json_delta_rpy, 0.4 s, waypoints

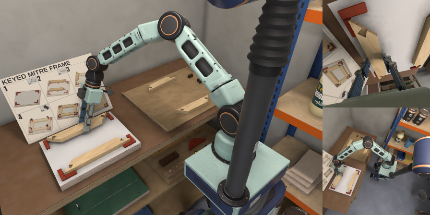R 568 342 70, 0 43 -90, -100 0 0, 44. Base. Camera -281 518 732, 65 -46 -60, -60 -80 -4

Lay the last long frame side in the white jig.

{"arm": {"position": {"x": 1.7, "y": 0.3, "z": -8.7}, "grip": 0.26}}
